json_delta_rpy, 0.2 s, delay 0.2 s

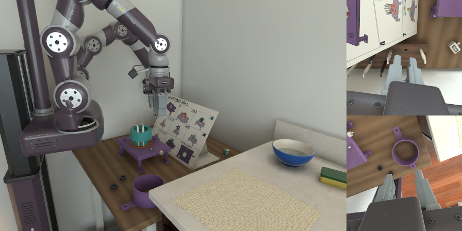R 330 -233 352, 0 1 -100, 1 -100 -1, 36. L 466 311 209, 0 -5 -100, -100 -5 0, 13. Base. Camera 84 -978 599, 35 88 -32, 93 -37 1

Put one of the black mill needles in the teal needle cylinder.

{"right": {"position": {"x": -0.1, "y": 0.4, "z": 0.1}}, "left": {"position": {"x": 26.2, "y": 20.2, "z": -11.6}, "rotation": {"roll": -0.3, "pitch": 0.1, "yaw": 3.3}}}
